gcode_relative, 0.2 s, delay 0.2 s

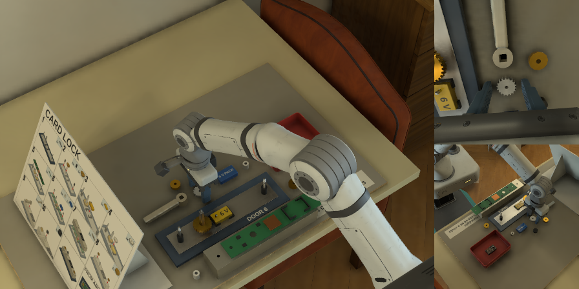R 639 227 812, -1 -1 -100, 99 11 -1, 48. Camera -289 591 2261, 56 -25 -79, -45 -89 -3

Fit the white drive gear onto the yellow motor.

G91 G1 X-0.3 Y0.1 Z-0.4 A0.0 B0.0 C0.0 S23.9
